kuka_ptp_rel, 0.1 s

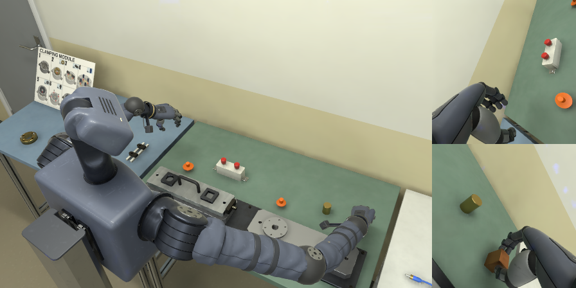R joints 48 51 -67 49 98 -14 -47, 666 -503 888, 30 -22 -93, 91 35 21, 26, tips 15 29 123, 23 69 125, 6 70 124, -10 40 62, -21 39 56. L joints 25 49 -21 108 44 -64 -9, 583 314 1054, 27 21 -94, -83 54 -12, 44, tips 15 -17 125, 21 -77 126, 4 -77 126, -13 -77 122, -28 -79 109. Torso joints 829. Camera -286 -642 2078, 58 47 -67, 59 -80 -6

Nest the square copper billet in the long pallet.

R: PTP_REL {A1 -0.01, A2 -0.04, A3 0.06, A4 -0.08, A5 0.07, A6 -0.03, A7 -0.12}
R: GRIP(10.5)
R: SET_thumb({thumb_x 0.8, thumb_y 1.4, thumb_z 0.2})
R: SET_ring({ring_x 0.1, ring_y 0.5, ring_z -2.2})
R: SET_little({little_x -0.6, little_y -0.2, little_z -1.7})
L: GRIP(44.7)
